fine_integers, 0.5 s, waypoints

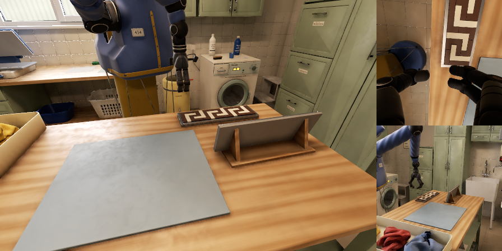R 516 -18 140, 0 0 -100, 91 -42 0, 38, tips 0 -31 158, 15 30 160, -15 29 160. Camera 1202 -486 430, -69 51 -52, 60 80 -1
51623,-1753,14017,-26437,-16961,-89,3817,0,-3130,15826,1517,2950,15984,-1517,2925,15984

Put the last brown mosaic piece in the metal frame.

48161,-1618,17703,-26421,-16952,39,6075,0,-4402,17111,1517,3960,17021,-1517,3965,17022
